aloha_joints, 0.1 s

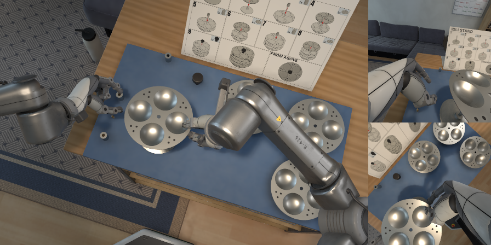R joints 63 35 -43 101 -104 97 -28, 550 20 180, 0 79 -61, 13 -61 -78, 0, tips 19 48 129, 24 61 133, 2 56 130, -11 43 72. L joints 53 81 -58 124 -132 44 -72, 576 217 140, 21 -60 -77, -93 -36 3, 21, tips 14 -25 134, 16 -77 135, 7 -47 80, -11 -43 72. Torso joints 658. Base. Camera 314 -44 1039, 27 8 -96, 30 -95 0
[0.924, 1.417, -1.006, 2.156, -2.308, 0.774, -1.258, 0.20, 0.014, -0.025, 0.134, 0.016, -0.077, 0.135, 0.007, -0.047, 0.080, -0.011, -0.043, 0.072, 1.096, 0.619, -0.746, 1.763, -1.817, 1.695, -0.483, 0.00, 0.019, 0.048, 0.129, 0.024, 0.061, 0.133, 0.002, 0.056, 0.130, -0.011, 0.043, 0.072, 0.658, 0.000, 0.000, 0.000]

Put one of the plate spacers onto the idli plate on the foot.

[0.847, 1.398, -0.997, 2.118, -2.449, 0.779, -1.160, 0.20, 0.014, -0.025, 0.134, 0.016, -0.077, 0.135, 0.007, -0.047, 0.081, -0.011, -0.044, 0.071, 1.103, 0.602, -0.751, 1.755, -1.826, 1.686, -0.474, 0.00, 0.026, 0.080, 0.107, 0.022, 0.044, 0.125, 0.006, 0.044, 0.122, -0.011, 0.043, 0.072, 0.659, 0.000, 0.000, 0.000]
